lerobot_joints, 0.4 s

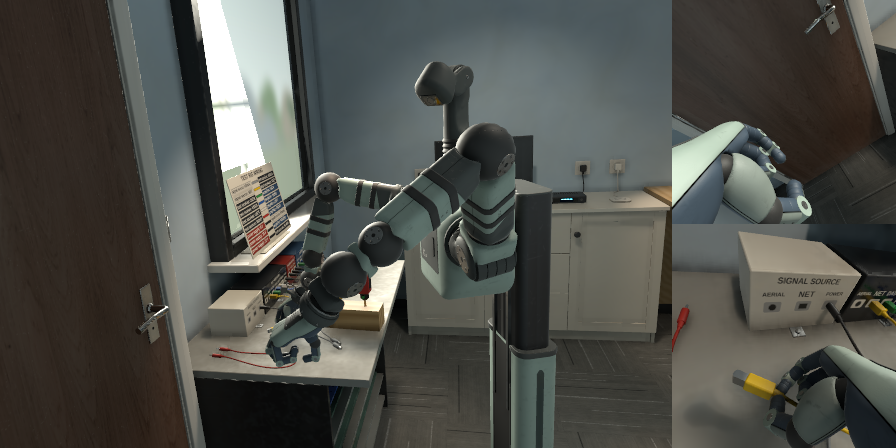R joints 111 23 0 100 5 27 53, 537 -331 26, 36 41 -84, 45 -86 -23, 0, tips 15 31 90, 16 45 92, 6 38 53, -8 36 47. L joints 169 34 -23 107 -7 -26 -39, 477 382 306, -3 -17 -99, -99 16 0, 13, tips 14 -21 91, 14 -58 92, 6 -37 62, -8 -34 56. Torso joints 733. Base. Camera 454 1141 739, -8 -96 -25, -99 11 -8
{"right_j1.pos": 110.6, "right_j2.pos": 23.1, "right_j3.pos": 0.3, "right_j4.pos": 99.8, "right_j5.pos": 5.5, "right_j6.pos": 26.7, "right_j7.pos": 52.7, "right_grip.pos": 0, "right_thumb_x.pos": 14.7, "right_thumb_y.pos": 30.7, "right_thumb_z.pos": 90.2, "right_index_x.pos": 16.5, "right_index_y.pos": 44.6, "right_index_z.pos": 91.6, "right_middle_x.pos": 5.7, "right_middle_y.pos": 37.8, "right_middle_z.pos": 52.8, "right_ring_x.pos": -8.1, "right_ring_y.pos": 35.8, "right_ring_z.pos": 47.0, "left_j1.pos": 169.3, "left_j2.pos": 33.9, "left_j3.pos": -22.8, "left_j4.pos": 107.5, "left_j5.pos": -7.0, "left_j6.pos": -25.7, "left_j7.pos": -38.8, "left_grip.pos": 17, "left_thumb_x.pos": 14.2, "left_thumb_y.pos": -21.3, "left_thumb_z.pos": 90.6, "left_index_x.pos": 14.1, "left_index_y.pos": -57.6, "left_index_z.pos": 91.6, "left_middle_x.pos": 5.5, "left_middle_y.pos": -37.0, "left_middle_z.pos": 62.4, "left_ring_x.pos": -8.1, "left_ring_y.pos": -33.9, "left_ring_z.pos": 55.8, "t1.pos": 733.2, "forward.pos": 0.0, "left.pos": 0.0, "turn_left.pos": 0.0}

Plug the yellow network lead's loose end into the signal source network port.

{"right_j1.pos": 112.7, "right_j2.pos": 36.4, "right_j3.pos": 3.1, "right_j4.pos": 88.8, "right_j5.pos": -4.1, "right_j6.pos": -5.2, "right_j7.pos": 58.7, "right_grip.pos": 1, "right_thumb_x.pos": 15.5, "right_thumb_y.pos": 36.2, "right_thumb_z.pos": 87.8, "right_index_x.pos": 17.1, "right_index_y.pos": 38.5, "right_index_z.pos": 88.2, "right_middle_x.pos": 5.7, "right_middle_y.pos": 37.9, "right_middle_z.pos": 52.7, "right_ring_x.pos": -8.1, "right_ring_y.pos": 35.0, "right_ring_z.pos": 47.7, "left_j1.pos": 169.3, "left_j2.pos": 33.9, "left_j3.pos": -22.8, "left_j4.pos": 107.5, "left_j5.pos": -7.0, "left_j6.pos": -25.7, "left_j7.pos": -38.8, "left_grip.pos": 17, "left_thumb_x.pos": 14.2, "left_thumb_y.pos": -21.2, "left_thumb_z.pos": 90.6, "left_index_x.pos": 14.0, "left_index_y.pos": -57.5, "left_index_z.pos": 91.6, "left_middle_x.pos": 5.5, "left_middle_y.pos": -36.4, "left_middle_z.pos": 61.7, "left_ring_x.pos": -8.9, "left_ring_y.pos": -33.9, "left_ring_z.pos": 56.3, "t1.pos": 733.2, "forward.pos": 0.1, "left.pos": 0.2, "turn_left.pos": 0.0}
